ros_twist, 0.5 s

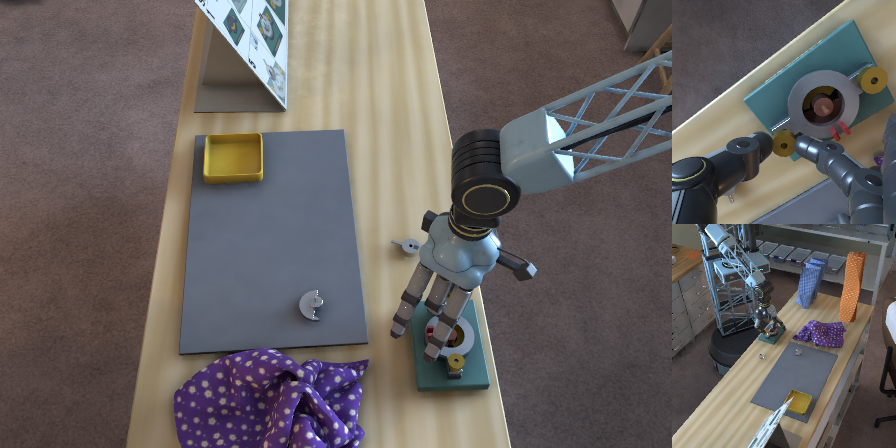R 724 -45 83, 0 0 -100, 3 100 0, 19, tips 0 -22 175, 30 103 174, 0 20 178, -30 98 176. Camera 583 498 952, 33 -51 -80, -83 -56 2

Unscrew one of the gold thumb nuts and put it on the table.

twist: {linear: {x: 0.026, y: -0.037, z: 0.049}, angular: {x: 0.00, y: 0.00, z: -0.39}}
gripper: {position: 0.004}
thumb: {thumb_x: 0.000, thumb_y: 0.000, thumb_z: 0.000}
index: {index_x: 0.000, index_y: 0.000, index_z: 0.000}
middle: {middle_x: 0.000, middle_y: 0.000, middle_z: 0.000}
ring: {ring_x: 0.000, ring_y: 0.000, ring_z: 0.000}
